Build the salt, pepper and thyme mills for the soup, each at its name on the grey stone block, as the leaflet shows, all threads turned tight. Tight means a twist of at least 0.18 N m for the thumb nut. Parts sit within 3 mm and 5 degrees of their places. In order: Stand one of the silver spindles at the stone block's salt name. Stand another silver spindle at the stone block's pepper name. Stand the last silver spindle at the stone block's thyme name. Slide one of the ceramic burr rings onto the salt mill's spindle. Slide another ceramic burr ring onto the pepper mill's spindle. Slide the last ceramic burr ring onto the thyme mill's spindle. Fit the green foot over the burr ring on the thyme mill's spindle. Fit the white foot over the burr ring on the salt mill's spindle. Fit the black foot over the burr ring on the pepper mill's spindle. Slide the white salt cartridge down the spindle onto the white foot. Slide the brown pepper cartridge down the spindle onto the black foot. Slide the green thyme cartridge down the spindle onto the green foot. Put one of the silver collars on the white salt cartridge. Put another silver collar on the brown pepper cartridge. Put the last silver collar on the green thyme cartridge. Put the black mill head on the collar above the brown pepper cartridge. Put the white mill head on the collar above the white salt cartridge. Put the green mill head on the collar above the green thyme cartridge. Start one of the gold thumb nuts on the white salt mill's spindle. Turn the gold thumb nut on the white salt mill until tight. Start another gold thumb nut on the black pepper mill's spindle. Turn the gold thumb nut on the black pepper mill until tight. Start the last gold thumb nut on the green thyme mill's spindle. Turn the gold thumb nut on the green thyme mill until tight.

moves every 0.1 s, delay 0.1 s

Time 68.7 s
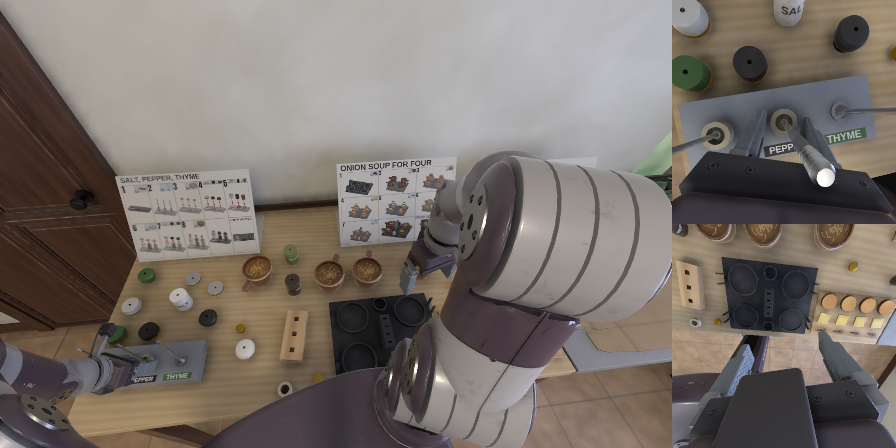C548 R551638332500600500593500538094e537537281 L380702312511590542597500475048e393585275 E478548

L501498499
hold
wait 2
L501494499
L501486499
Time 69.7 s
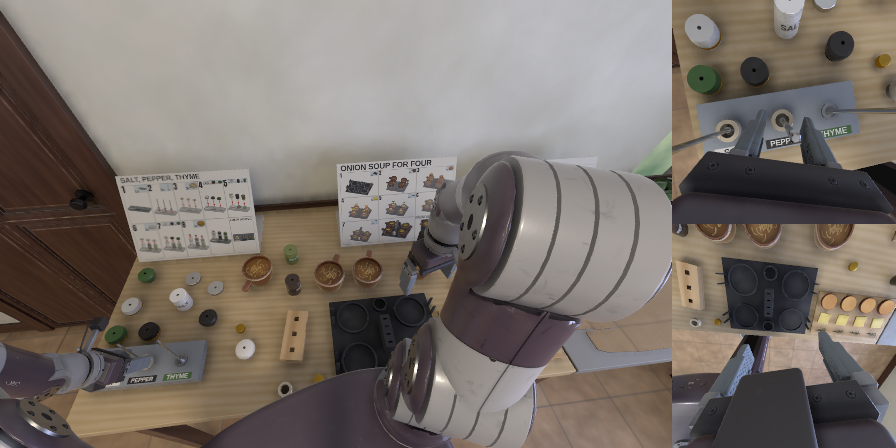C548 R551638332500600500593500538094e537537281 L380691311510590542597501475048e396575273 E478548

L507446499499503500500
L515449498499505499510
L531461496500509499500
L545475494500514499500
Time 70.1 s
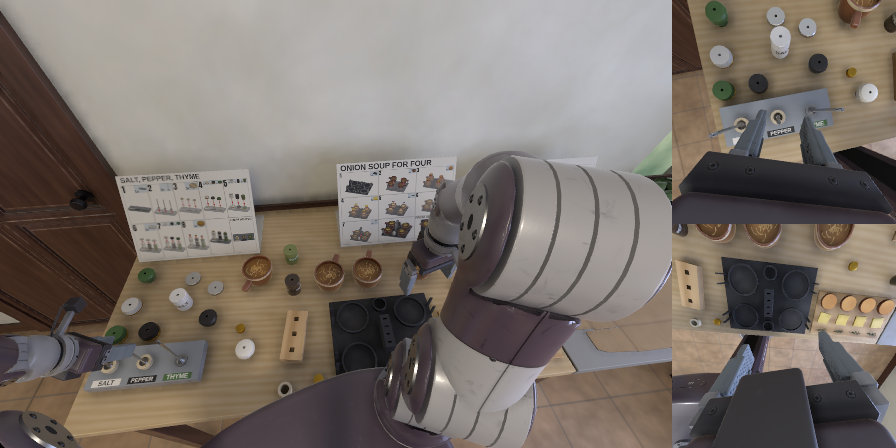C548 R551638332500600500593500538094e537537281 L383669311511591541596501472049e406557268 E478548

L553489493500517499500
L557500492500518499500
L557507492499518499500
L556511492499518499500
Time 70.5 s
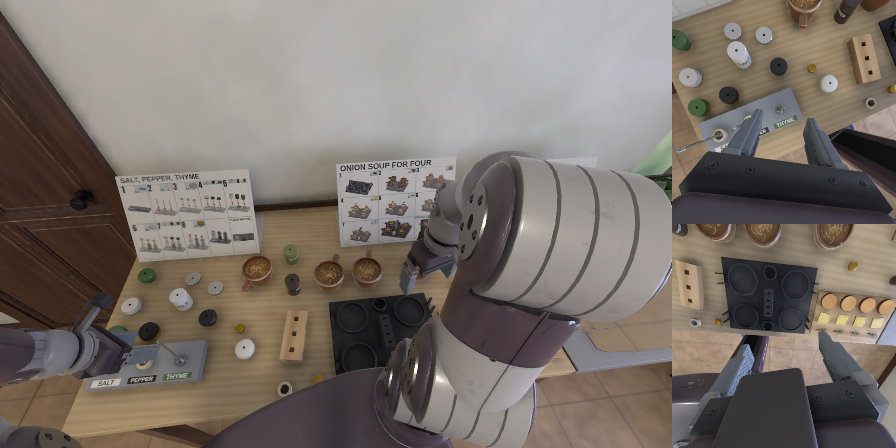C548 R551638332500600500593500538094e537537281 L403663308520591538587501451058e417550266 E478548

L556514491500518499500
L555516491500518499500
L555517491500518499500
L555518491500518499500
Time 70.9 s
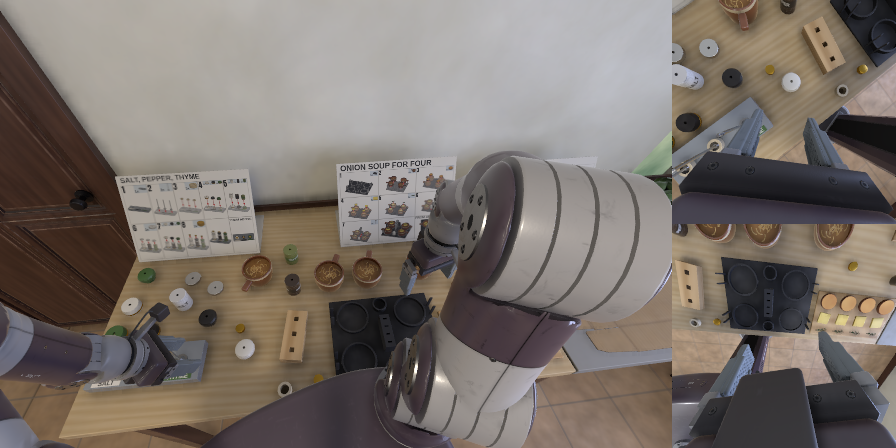C548 R551638332500600500593500538094e537536281 L426669304529591530572501431058e425552269 E478548

L554518491500518500500
L554518491500519499500
L553518491500519499500
L551520491501518499500
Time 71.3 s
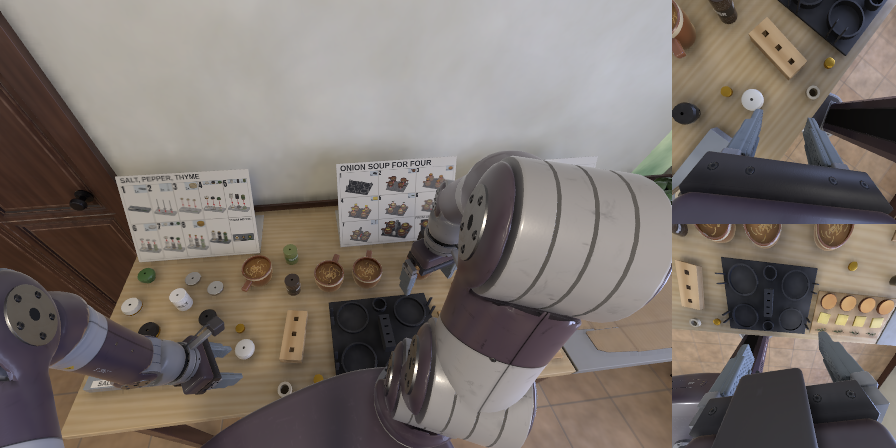C548 R551638332500600500593500538094e536537281 L448677301535591522552500414058e434557273 E478548

L545526491501518499500
L537532492500519499500
L525537494500518499500
L514538496500516499500
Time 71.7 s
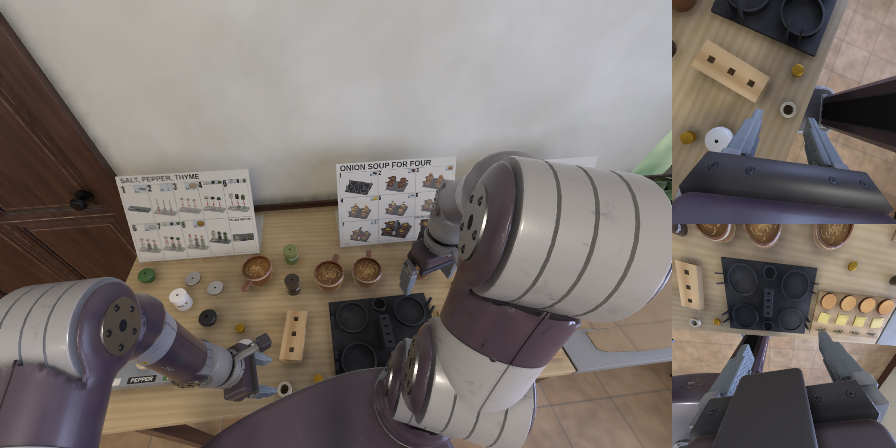C548 R551638333500600500593500538094e536536281 L467688298540591511527500404058e444568279 E478548

L505530497501511499500
L501519498501507500500
L500509498
hold
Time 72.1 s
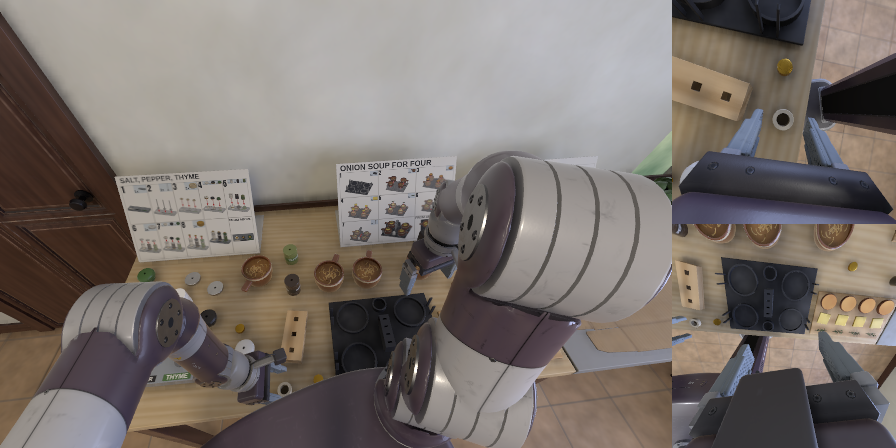C548 R551638332500600500593500538094e536536281 L471701296542591504510500400058e446580285 E478548

hold
hold
hold
hold
L499500500
